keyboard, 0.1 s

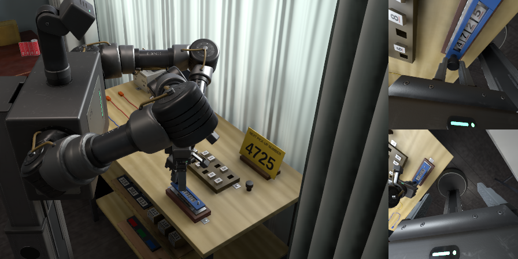R -31 831 946, 0 100 0, 3 0 -100, 110. L -56 1078 1202, -17 97 15, -67 0 -75, 26. Base. Camera 1164, 0 59 81, 100 0 0

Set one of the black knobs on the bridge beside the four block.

L> z10
